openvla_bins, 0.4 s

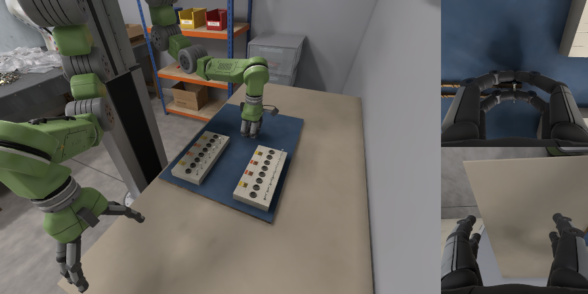R -235 205 424, 19 79 58, 45 -60 67, 126, tips 18 -74 147, 18 74 147, -18 74 147, -18 -74 147. L 123 -48 811, 4 76 65, -43 60 -67, 0, tips 18 6 131, 18 -7 131, -18 -7 131, -18 7 132. Base. Camera 516, -3 -75 -66

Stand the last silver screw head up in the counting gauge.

128 128 128 128 128 128 255 128 128 128 128 128 128 128 128 128 128 128 128 122 113 110 105 164 100 0 128 130 127 128 127 126 128 128 127 128 128 127 128 128 128
